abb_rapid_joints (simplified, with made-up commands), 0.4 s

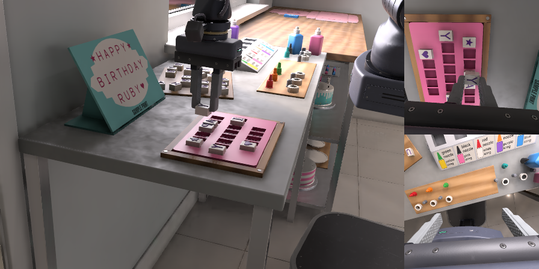R joints -27 13 4 105 -19 73 38, 365 -95 270, 0 0 -100, 0 -100 0, 110. L joints 29 31 -28 88 2 48 43, 355 564 69, 0 0 -100, 100 10 0, 25. Torso joints 491. Camera 16 1236 322, 42 -82 -39, -88 -48 6
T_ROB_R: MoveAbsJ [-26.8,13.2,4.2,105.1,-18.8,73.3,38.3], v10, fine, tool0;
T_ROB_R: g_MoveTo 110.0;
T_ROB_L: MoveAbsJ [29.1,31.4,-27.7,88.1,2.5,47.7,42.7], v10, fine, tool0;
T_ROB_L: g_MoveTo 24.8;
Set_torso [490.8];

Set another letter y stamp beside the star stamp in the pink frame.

T_ROB_L: MoveAbsJ [34.4,35.4,-27.5,83.0,5.6,48.1,42.1], v150, fine, tool0;
T_ROB_L: g_MoveTo 15.8;
